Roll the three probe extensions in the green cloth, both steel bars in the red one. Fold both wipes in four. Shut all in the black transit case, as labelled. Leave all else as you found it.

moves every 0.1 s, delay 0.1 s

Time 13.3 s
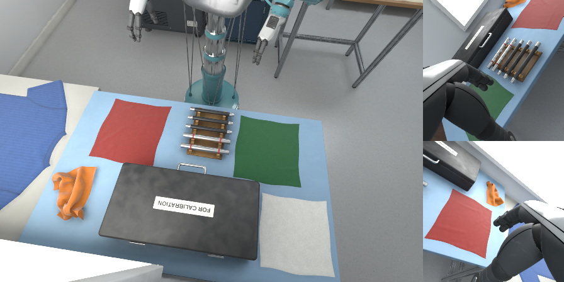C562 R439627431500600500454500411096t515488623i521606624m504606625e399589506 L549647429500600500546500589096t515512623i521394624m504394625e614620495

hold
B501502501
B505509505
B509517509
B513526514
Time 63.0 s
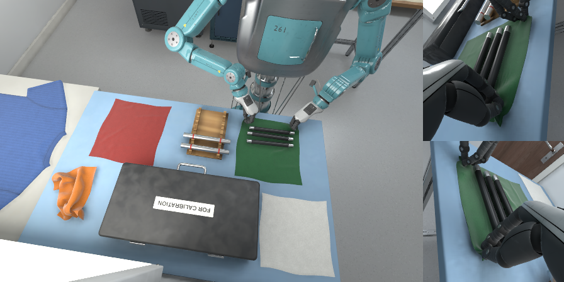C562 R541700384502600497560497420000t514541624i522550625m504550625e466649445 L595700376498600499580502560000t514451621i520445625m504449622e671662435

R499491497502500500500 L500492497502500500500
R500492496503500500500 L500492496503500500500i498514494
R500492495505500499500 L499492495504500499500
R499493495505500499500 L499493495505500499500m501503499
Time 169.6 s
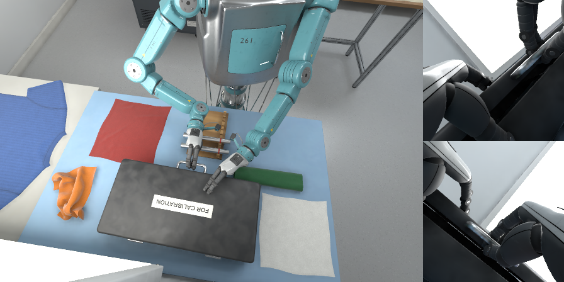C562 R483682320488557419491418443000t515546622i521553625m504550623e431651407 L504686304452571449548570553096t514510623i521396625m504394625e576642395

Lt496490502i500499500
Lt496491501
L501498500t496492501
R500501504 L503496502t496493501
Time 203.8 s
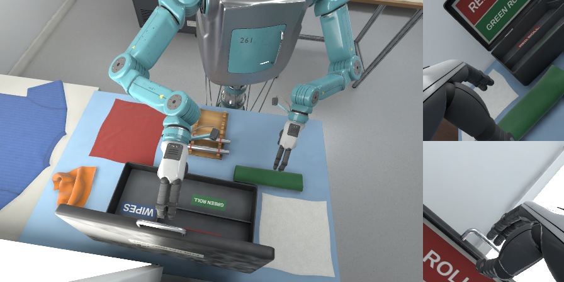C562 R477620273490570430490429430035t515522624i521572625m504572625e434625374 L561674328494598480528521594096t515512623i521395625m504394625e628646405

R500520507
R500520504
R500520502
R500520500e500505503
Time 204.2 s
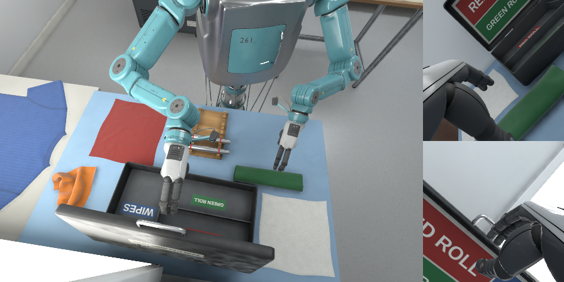C562 R477629275490570430490429430035t515522624i521572625m504572625e433629377 L561674328494598480528521594096t515512623i521395625m504394625e628646405

R500520497e500504502
R498515491
R497511486
R497505482
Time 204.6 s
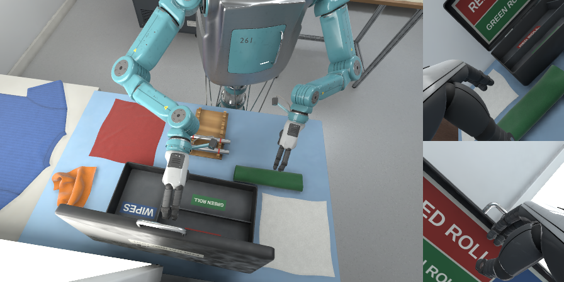C562 R476636271490571430490429430035t515522624i521572625m504572625e434630377 L561674328494598480528521594096t515512623i521395625m504394625e628646405

R497501481
R497499480
R496500480
R497500482
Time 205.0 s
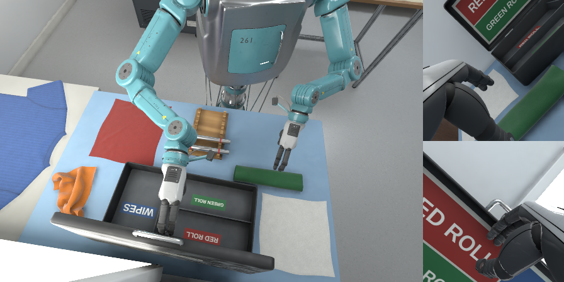C562 R474636263490571430490429430035t515522624i521572625m504572625e439630373 L561674328494598480528521594096t515512623i521395625m504394625e628646405

R497500485
R498500489
R499499492
R499499496
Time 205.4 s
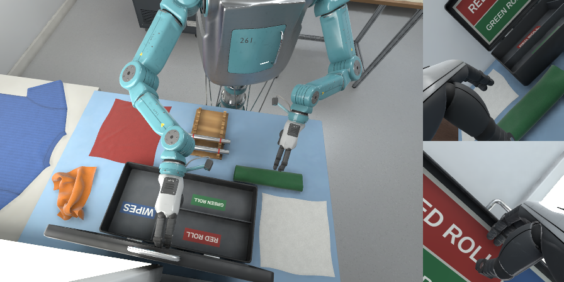C562 R473636258490571430490429430035t515522624i521572625m504572625e442629370 L561674328494598480528521594096t515512623i521395625m504394625e628646405

hold
hold
hold
hold
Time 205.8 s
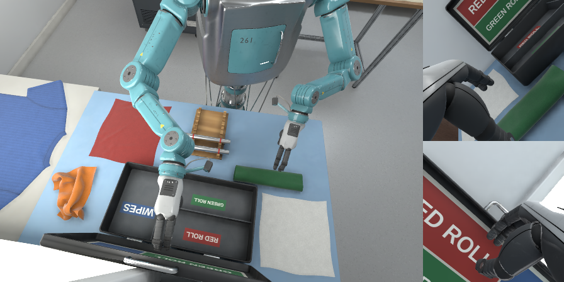C562 R473636258490571430490429430035t515522624i521572625m504572625e442629370 L561674328494598480528521594096t515512623i521395625m504394625e628646405

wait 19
R503502504502500500500t500498500i500502500m500502500 L505499502501499500500t501499500i500501500m501502500
R505503509503500500500t500497500i500503500m500503500 L511498504502498500500t501495502i500503501m501504501
R508505516505500499500t500496500i500504500m500504500 L519498506502497500500t500493502i500501501m500502501e515494505
R511506521506500499500 L526497508503497499500t500488503i500503501m500503501e519493508
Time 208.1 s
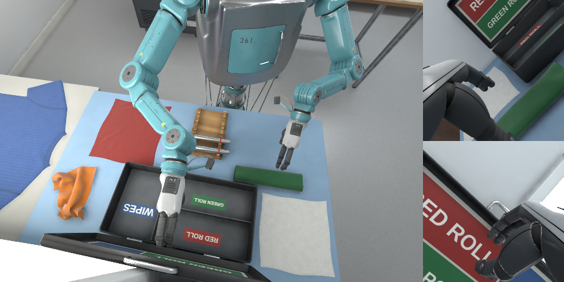C562 R475637261490574433490432427040t515519624i521575625m504575625e441629371 L565674330495598481525519595095t515508624i521399626m504396626e631645406

R515508524508500499500t500494500i500505500m500506500 L531496510503496499500t500495500i500502500m500504500e522493511
R518510526509500499500t500497500i500502500m500502500 L535496511504496499500t500495499i500506499m500507499
R521511525509500499500t500494500i500506500m500506500 L537496512504496499500t500494499i500507499m500511500
R524511523508500499500t500498500i500502500m500502500e505502499 L536496512504495499500t500497500i500506499m500512500
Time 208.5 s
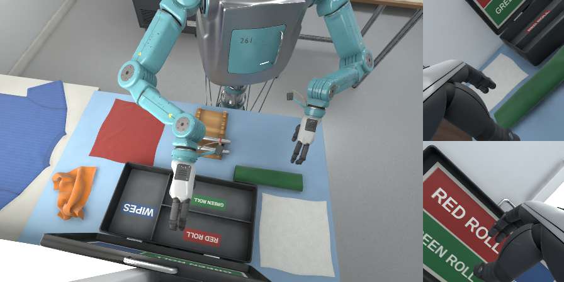C562 R483642272492581442489442420050t515515624i521579625m504579625e440631373 L580672334497599486520514597078t515499625i521407626m504404625e641642412

R527511521507500499500t500494500i500505500m500505500e509503496 L536497512504495499500t500496500i500508499m500512500
R528511518507500499500t500498500i500502500m500502500e513505495 L536497512504495499500t500494500i500506500m500505500
R530511516507500499500t501495500i500505500m500505500e517506494 L536498512504494500500t500491500m500505500
R530511515507500499500t501498500i500502500m500502500 L536498512503494500500t500495500i500505500m500505500
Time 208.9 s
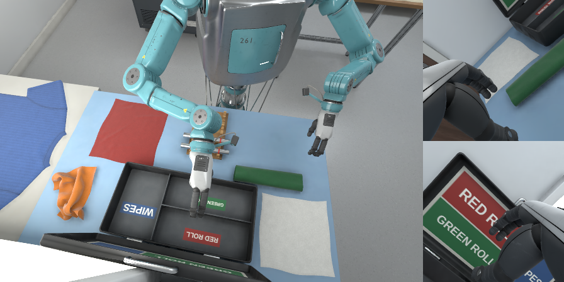C562 R495647281493587451488450414059t515510624i521584625m504584625e445633371 L596671340499600492512508599063t515492625i521414625m504415625e650637419

R530512515506500499500t500495500i500504500m500504500 L536499514503494500500t500497500m500505500
R530511515506500499500t500498500i500502500m500502500 L536500514503493500500t500497500i500505500m500505500
R531511516507500499500t500496500i500504500m500504500 L536500514502493500500i500505500m500505500
R531511515507500499500t500498500i500502500m500502500 L536500514502493499500t500495500i500505500m500505500
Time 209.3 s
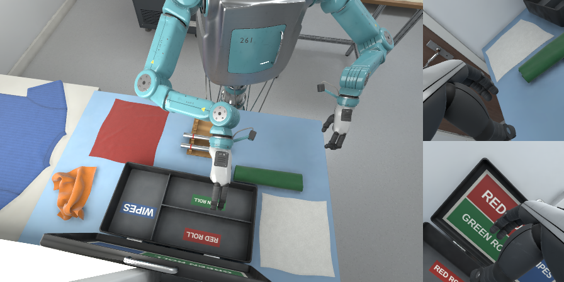C562 R508652288494591459487459410066t515506624i521587625m504588625e454636369 L611670346499600495503505600052t515488625i521420625m504421625e658632429

R530512515506500499500t500496500i500504500m501504500 L536500514502493500500i500505500m500504500
R530512515506500500500t500498500i500502500m501502500e522503496 L535500514503493500500t500496500i500505500m500505500
R530512515506500500500t500496500i500504500m500504500e523502496 L532500512502494500500t500496500i500505500
R530511515506500499500t500498500i500502500m500502500e524503497 L528500510502495500500t500495500i500504500m500503500
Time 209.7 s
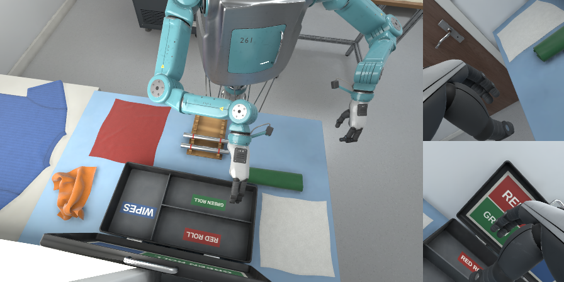C562 R521657294495594468487467406073t515503624i521591625m504591625e464638367 L626670352500600498493502600041t515483625i521426625m504427625e664625439

R530511515507500499500t500496500i500503500m500504500 L521500508502496500500t500495500
R530512515507500499500m500502500 L514500506t500496499i500503499m500502499
R530512515506500499500t500496500i500504500m500503500 L507500503500499500500t500491498i500507499m500503499
R529513515506500499500i500502500 Lt500499500i501500500m499500500
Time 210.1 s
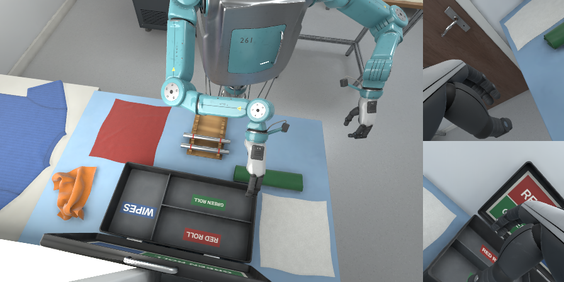C562 R535662301497597477486477404081t515499624i521595625m504595625e475640367 L633670354500600500489500599031t515476624i521431625m504430625e666622443

R528515515507500499500t500498500i500503500m500503500 Li500498501m500499501
R528517515507500499500
R527518515507500499500i500501500 Lm500499500
R525520515507500499500e520502504
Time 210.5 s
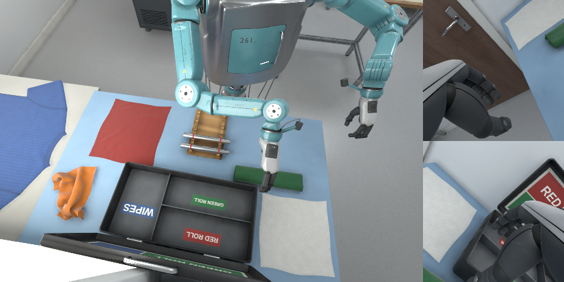C562 R547669308498599487486487402086t515497624i521598625m504597625e486641368 L633670354500600500489500599033t515477624i521429626m504429625e666622443

R524522514508500499500
R522523513508500499500
R520527512506500499500 L501500500
R516529510504500499500
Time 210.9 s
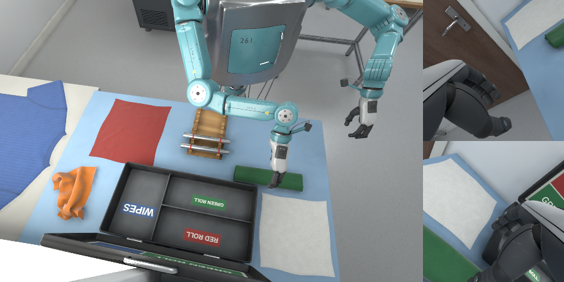C562 R556680314499600498485498401086t515497624i521597625m504597625e494642371 L633670354500600500489500599034t515477624i521429626m504429625e666622443

R509529506502500499500
R504527503
R501521500
R500514500
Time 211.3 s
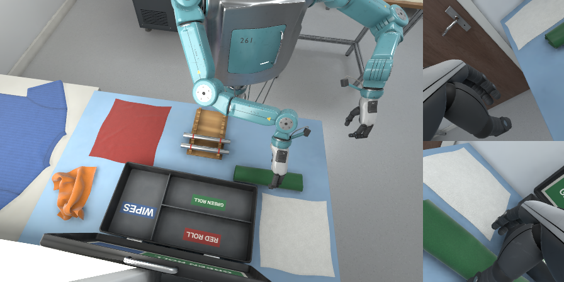C562 R559691316500600500485500401086t515497624i521597625m504597625e497645374 L633670354500600500489500599034t515477624i521429626m504429625e666622443

R500507500
R500502500
hold
R500500500
hold
R500502500e498497497
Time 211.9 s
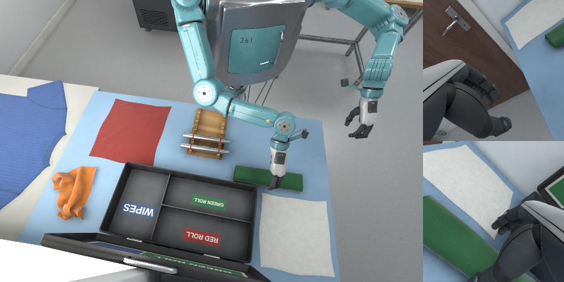C562 R559693316500600500485500401086t515497624i521597625m504597625e497646375 L633670354500600500489500599034t515477624i521429626m504429625e666622443

R500503500e498495495
R500505499e499496496
R501507500e500498498
R501508500
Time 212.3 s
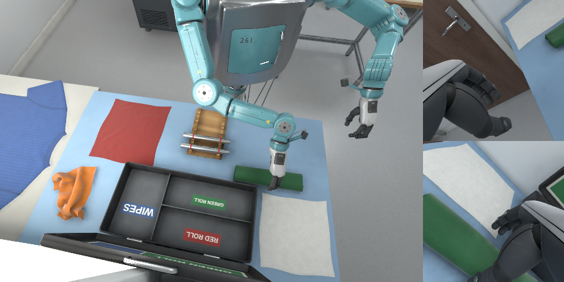C562 R559695316500600500485500401086t515497624i521597625m504597625e497644373 L633670354500600500489500599034t515477624i521429626m504429625e666622443

R501509500
R501510500
R501510500e501498499
R501509500e500496497
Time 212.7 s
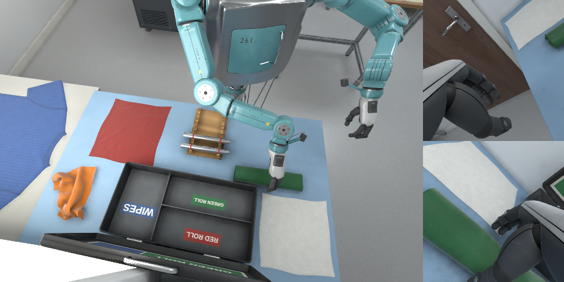C562 R560699316500600500485500401086t515497624i521597625m504597625e498644374 L633670354500600500489500599034t515477624i521429626m504429625e666622443

R500508499e500497497
R500506500e500498498
R500504500e500497498
R500502500
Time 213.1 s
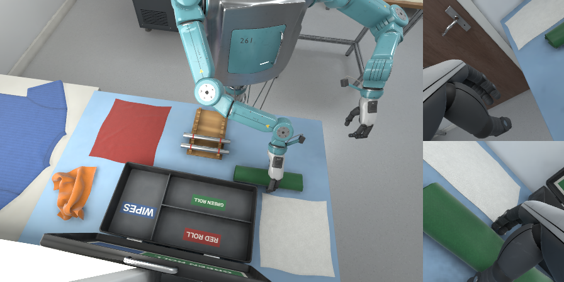C562 R560702316500600500485500401086t515497624i521597625m504597625e498643373 L633670354500600500489500599034t515477624i521429626m504429625e666621443

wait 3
Rt500502500i500499500m500499500
Rt500508501i500496501m500497500
Rt500502500i500499500m500499500
Rt500507501i500495501m500497500
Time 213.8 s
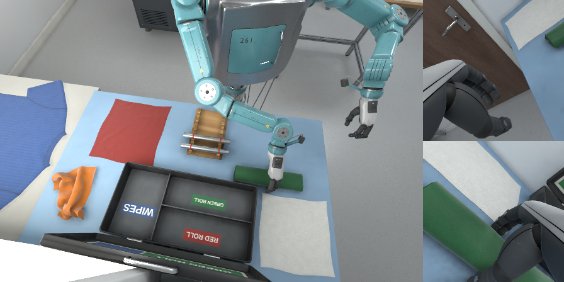C562 R560702316500600500485500401080t515501625i521595626m504596625e498643373 L633670354500600500489500599034t515477624i521429626m504429625e666621443

Rt500500499i500500499
Rt500501500i500501500m500499500
Rt500509500i500495500m500496500
Rt500501500i500499500m500499500
Rt500507500i500496500m500497500
Rt500496499i500499499
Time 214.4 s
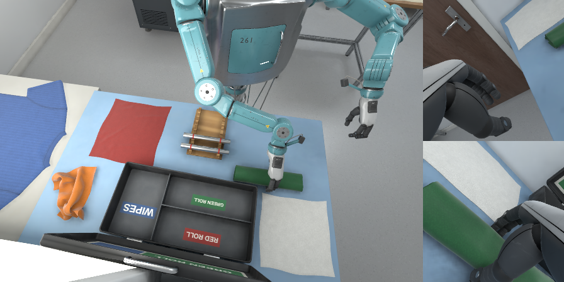C562 R560702316500600500485500401070t515507625i521591626m504592625e498643373 L633670354500600500489500599034t515477624i521429626m504429625e666621443

Rt500499500i500497500m500496500
Rt500501500i500501500m500499500
Rt501511500i500496501m500497500
Rt501500500i500501500m500499500
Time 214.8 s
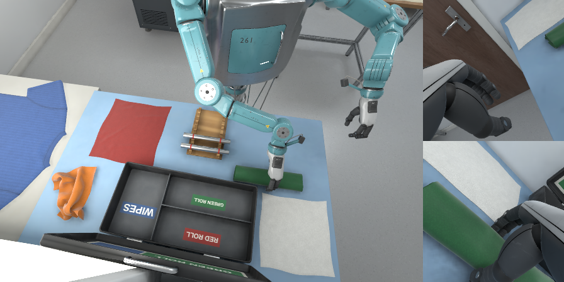C562 R560702316500600500485500401065t515510625i521589626m504589625e498643373 L633670354500600500489500599034t515477624i521429626m504429625e666621443

Rt500509500i500493500m500495500
Rt501517498i500486499m500491499
Rt501527495i500480498m500489498
Rt501522496m500490499
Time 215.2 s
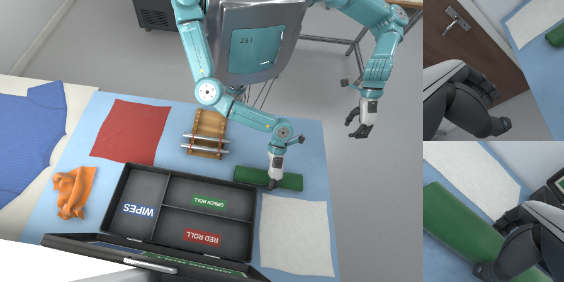C562 R560702316500600500485500401053t516516624i521584626m504584625e498643373 L633670354500600500489500599034t515477624i521429626m504429625e666621443

Rt501518496i500486498m500491499
Rt501515498i500488499
Rt501521496i499485498m500490499
Rt501521496
Rt502531493i499479497m500487498
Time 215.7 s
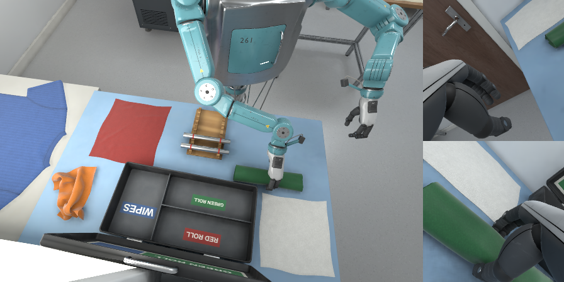C562 R560702316500600499485500401053t515514624i521582625m504583625e498643373 L633670354500600500489500599034t515477624i521429626m504429625e666621443

Rt502534491i500477496m500486497
Rt502535491
Ri500477496
Rt503536490i499476495m500485497
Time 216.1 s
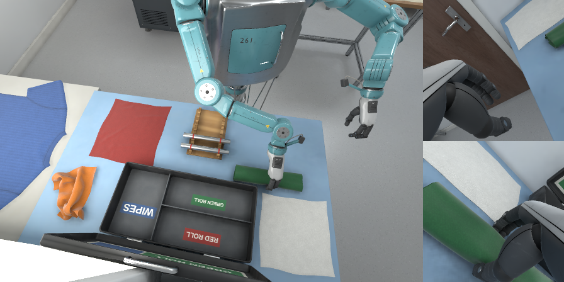C562 R560702316500600500485500401052t515514625i521582625m504582625e498643373 L633670354500600500489500599034t515477624i521429626m504429625e666621443

hold
hold
Rm501485497
Rt503537489i500476495
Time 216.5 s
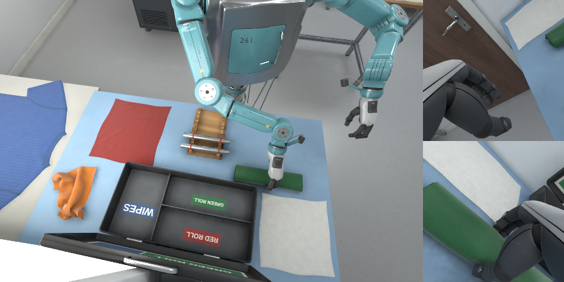C562 R560702316500600500485500401052t516514625i520581625m504582625e498643373 L633670354500600500489500599034t515477624i521429626m504429625e666621443

Rm501485497
hold
hold
R500498500i500476495m500484497
R500496500
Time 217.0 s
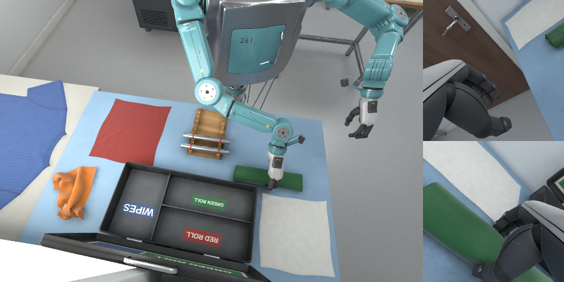C562 R560702316500600500485500401052t516514624i521581625m504582625e498643373 L633670354500600500489500599034t515477624i521429626m504429625e666621443

R500493500
R500490500
R500488500
R500487500
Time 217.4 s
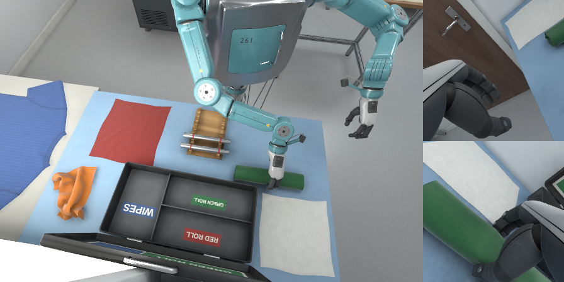C562 R560699316500600500485500401052t516514624i521581625m504581625e497642372 L633670354500600500489500599034t515477624i521429626m504429625e666621443

R500487500
R500487500
R500487500
R501487500
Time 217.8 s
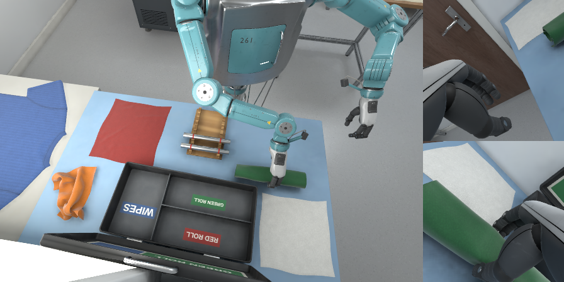C562 R560694316500600500485500401052t516514624i521581625m504581625e496641371 L633670354500600500489500599034t515477624i521429626m504429625e666621443

R500487500
R500487500
R500487500
R500487500
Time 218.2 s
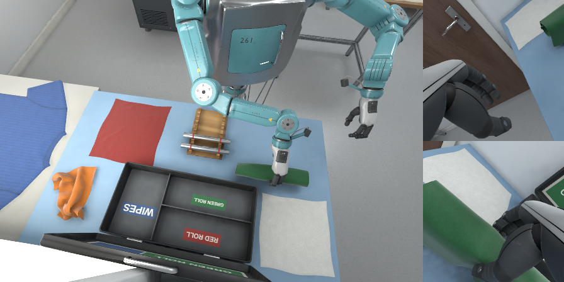C562 R560688316500600500485500401052t516514624i521581625m504581625e495640369 L633670354500600500489500599034t515477624i521429626m504429625e666621443

R500488500
R500490500
R500492500
R500494500
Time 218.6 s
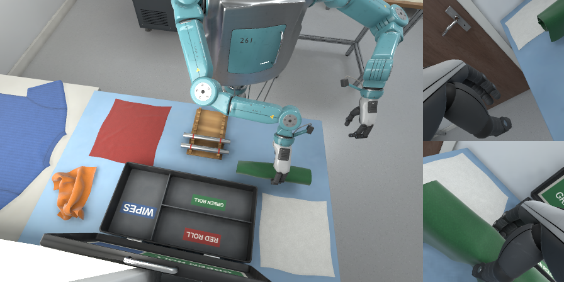C562 R560684316500600500485500401052t516514624i521581625m504581625e495639369 L633670354500600500489500599034t515477624i521429626m504429625e666621443

hold
hold
hold
hold
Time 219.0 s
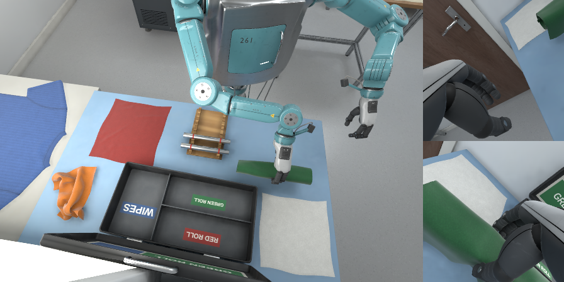C562 R560683316500600500485500401052t516514624i521581625m504581625e495638368 L633670354500600500489500599034t515477624i521429626m504429625e666621443

hold
hold
hold
hold
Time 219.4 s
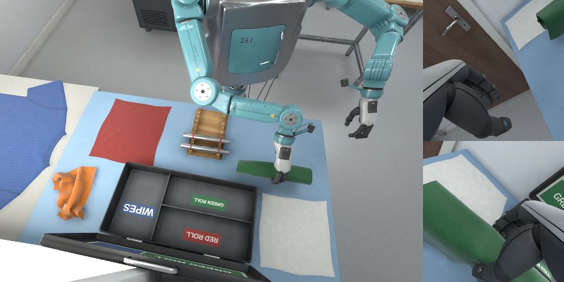C562 R560683316500600500485500401052t516514624i521581625m504581625e495638368 L633670354500600500489500599034t515477624i521429626m504429625e666621443

hold
hold
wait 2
R500496500
R499492500
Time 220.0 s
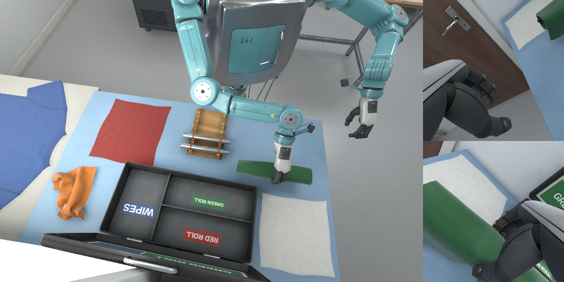C562 R560682316500600500485500401052t516514624i521581625m504581625e495638368 L633670354500600500489500599034t515477624i521429626m504429625e666621443

R498488500
R496485500e495493494
R494482499
R492482497
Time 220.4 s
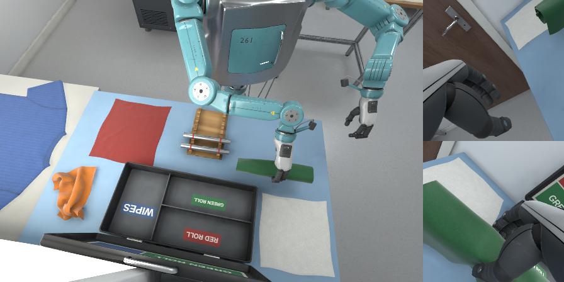C562 R558676316500600499485499401052t516514624i521581625m504581625e493636366 L633670354500600500489500599034t515477624i521429626m504429625e666621443

R488486493
R485491490499500500500
R483496488498501500500
R482498487498501501500
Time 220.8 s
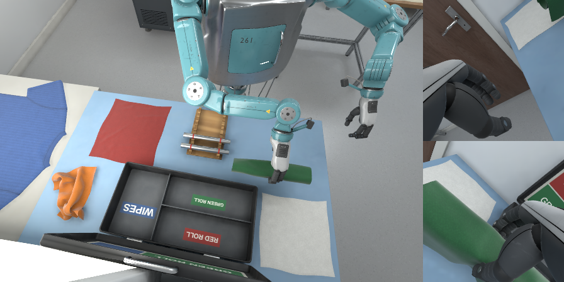C562 R552672312500600498485498401052t516514624i521581625m504581625e488635365 L633670354500600500489500599034t515477624i521429626m504429625e666621443

R482499487
R483499487498500500500
R483500488
R483500488498500500500
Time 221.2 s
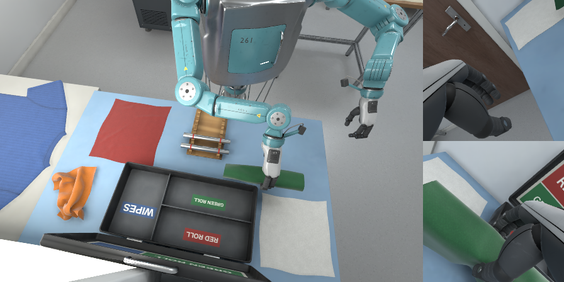C562 R544672306499600496484496401052t516514624i521581625m504581625e482635364 L633670354500600500489500599034t515477624i521429626m504429625e666621443

R483499487
R482499487498501501500
R482499488e487496497
R482500488498501500500e487496497
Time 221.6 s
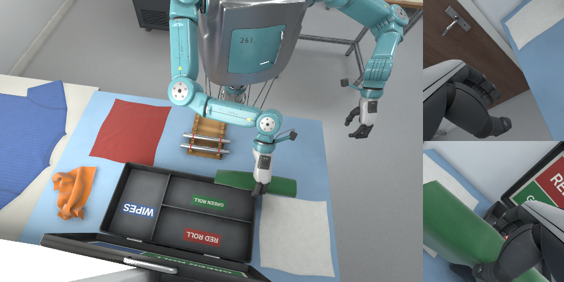C562 R537672301499600493484493402052t516514624i521581625m504581625e477634363 L633670354500600500489500599034t515477624i521429626m504429625e666622443

R483499487
R483499488498500500500
R483499488 L500500500
R483500488499501500500
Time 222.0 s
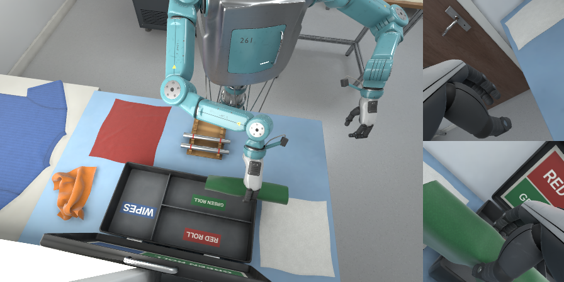C562 R529672295499600491483491402052t516514624i521581625m504581625e472633363 L633670354500600500489500599034t515477624i521429626m504429625e666621443

R482499487498501501500
R482499487
R483499487498501500500
R483500488
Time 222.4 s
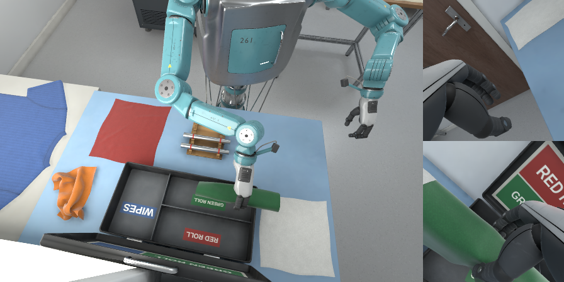C562 R522672290498599489482489402052t516514624i521581625m504581625e468633363 L633670354500600500489500599034t515477624i521429626m504429625e666622443

R482500489498500500500
R481501489498500501500
R481502490497500501500
R481502492496500501500
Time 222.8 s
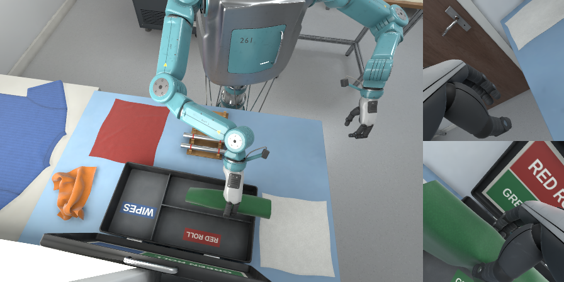C562 R514673285497599486482485403052t516514624i521581625m504581625e464633364 L633670354500600500489500599034t515477624i521429626m504429625e666622443

R481503494494500501500e484500504
R480504495493500501500
R480506496493500501500
R481507496493500501500
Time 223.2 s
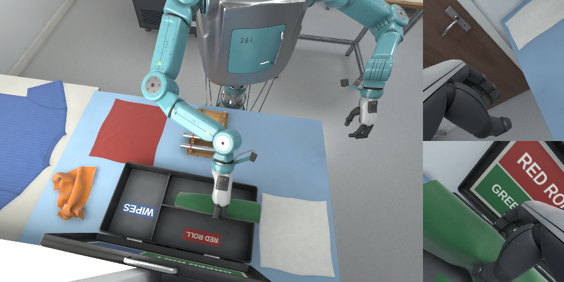C562 R505675282496597477483476404052t516514624i522581625m504581625e457633366 L633670354500600500489500599034t515477624i521429626m504429625e666621443

R482510497494501501500
R485512497495500501500
R491514498
R496514499499500500500
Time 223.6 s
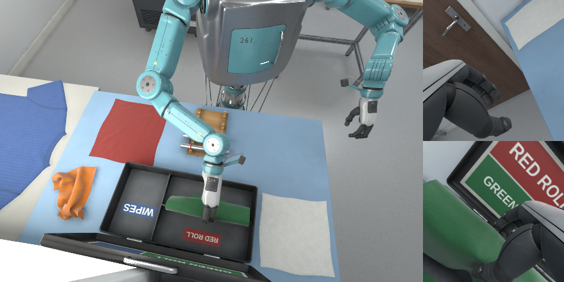C562 R499680281494595470483469406052t516514624i522580625m504581625e453636369 L633670354500600500489500599034t515477624i521429626m504429625e666621443

R499512500
R500508501
R500504501
hold
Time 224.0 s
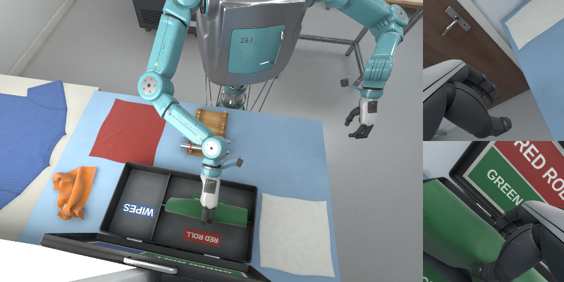C562 R498684281494595470483469406052t516514624i522580625m504581625e453638370 L633670354500600500489500599034t515477624i521429626m504429625e666621443

hold
hold
R501500501
R501501502
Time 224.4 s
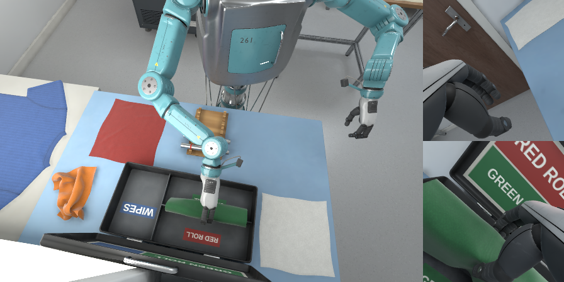C562 R499684281494595470483469406052t516514624i522580625m504581625e454638370 L633670354500600500489500599034t515477624i521429626m504429625e666621443

R501503503
R500504504
R501505505
R501505505
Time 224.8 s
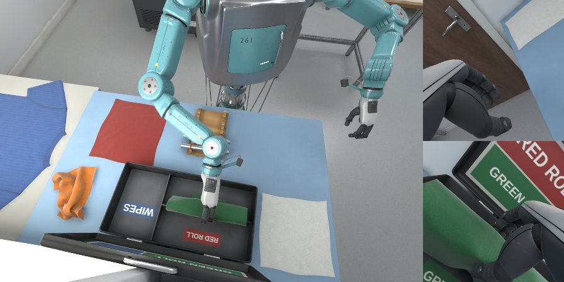C562 R499686282495595470482469406052t516514624i522580625m504581625e453639371 L633670354500600500489500599034t515477624i521429626m504429625e666621443

R501505505
R501505506
R501505506
R501505506
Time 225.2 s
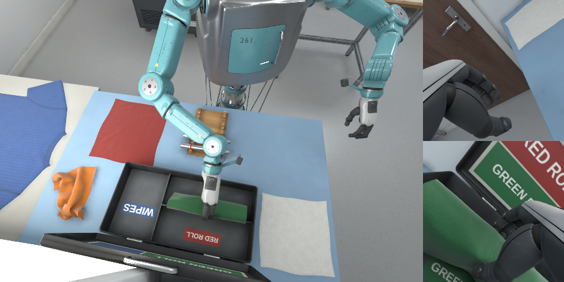C562 R499688285495595470483469406052t516514624i522580625m504581625e453640372 L633670354500600500489500599034t515477624i521429626m504429625e666621443

R501504507501500500500
R501504507502500500500
R501504507502500500500
R501504507502500499500e498499499
